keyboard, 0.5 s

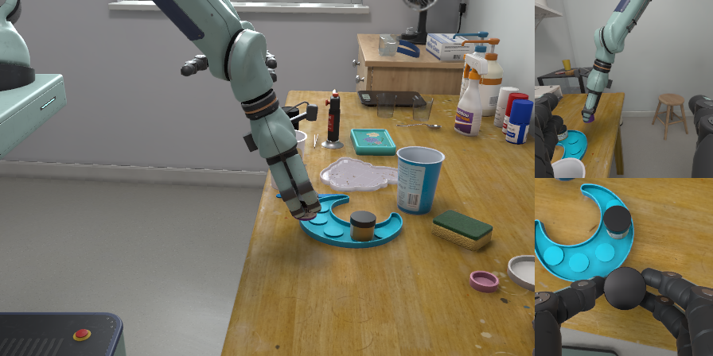R 66 428 873, 40 92 2, 5 0 -100, 38, tips 0 -32 176, 15 30 178, -15 27 178. L -80 262 1165, -1 7 -100, -100 1 1, 152, tips 0 92 177, 15 -91 178, -15 -91 178. Camera 527, 0 41 91, 100 0 0

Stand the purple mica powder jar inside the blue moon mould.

R> d29 f18 w79 q6 x15
